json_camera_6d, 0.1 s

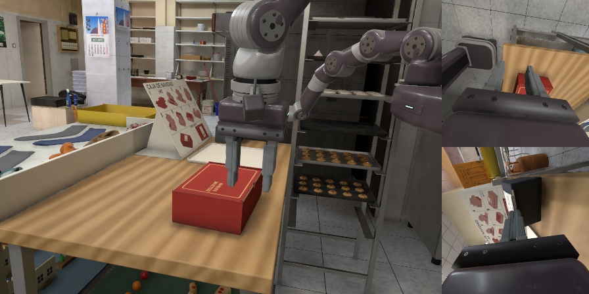R 136 -105 1484, -93 23 29, 29 94 17, 0. L 45 50 514, -3 95 33, -95 -12 27, 43. Base. Camera 347, 4 -97 -25
{"right": {"position": [0.136, -0.105, 1.484], "rotation": [0.235, -0.239, 0.942, 0.286, 0.943, 0.167], "gripper": 0.000}, "left": {"position": [0.045, 0.050, 0.514], "rotation": [-0.296, 0.304, -0.906, -0.955, -0.120, 0.272], "gripper": 0.043}, "base": [0.000, 0.000, 0.000]}

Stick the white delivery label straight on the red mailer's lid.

{"right": {"position": [0.140, -0.114, 1.481], "rotation": [0.234, -0.239, 0.942, 0.293, 0.942, 0.166], "gripper": 0.000}, "left": {"position": [0.045, 0.049, 0.514], "rotation": [-0.296, 0.303, -0.906, -0.955, -0.120, 0.272], "gripper": 0.043}, "base": [0.000, 0.000, 0.000]}
